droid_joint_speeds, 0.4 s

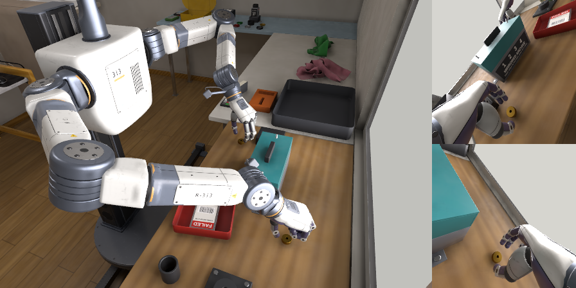R joints 95 37 -114 77 89 -34 16, 690 -185 41, 0 0 -100, 88 47 1, 43, tips 15 18 125, 24 76 125, 6 77 126, -10 40 66, -21 39 59. L joints 96 62 -115 132 45 -49 59, 449 174 41, 0 0 -100, -88 47 0, 45, tips 15 -16 125, 23 -76 126, 7 -77 125, -10 -40 66, -22 -39 60. Torso joints 569. Base. Camera 692 -637 659, -31 72 -62, 93 37 -3

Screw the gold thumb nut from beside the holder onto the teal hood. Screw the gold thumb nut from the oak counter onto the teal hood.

[-0.09, -0.02, 0.00, -0.04, -0.06, 0.07, 0.01, 0.65, 0.001, 0.017, -0.003, 0.000, -0.010, -0.001, 0.000, -0.011, -0.001, 0.000, 0.000, 0.000, 0.000, 0.000, 0.000, -0.15, -0.03, -0.01, -0.05, -0.18, 0.05, 0.08, 0.62, 0.001, -0.017, -0.001, 0.000, 0.010, -0.001, 0.000, 0.011, 0.000, 0.000, 0.000, 0.003, 0.002, 0.000, 0.000, 0.000, 0.000, 0.000, 0.000]
